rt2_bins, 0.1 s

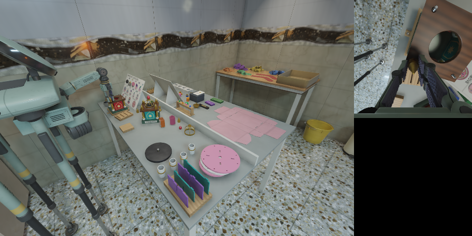R 518 423 151, 0 0 -100, 94 33 0, 23. Base. Camera 265 -942 663, 51 70 -51, 79 -61 -4

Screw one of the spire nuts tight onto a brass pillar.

0 128 128 128 128 128 85 226 128 128 128
